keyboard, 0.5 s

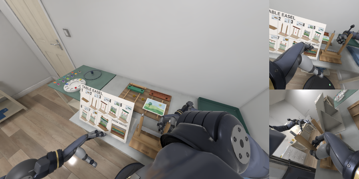R 163 507 189, -42 12 -90, -90 9 43, 11, tips 15 33 124, 24 58 125, 6 59 124, -10 43 56, -22 42 51. L -163 483 110, 76 64 -6, -7 0 -100, 96, tips 15 12 123, 21 -106 124, 4 -106 125, -13 -107 122, -28 -104 102. Base. Head -38 44. Camera 1461, 0 70 72, 100 0 0

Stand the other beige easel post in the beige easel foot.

R> d1 f11 s3 j1 x11
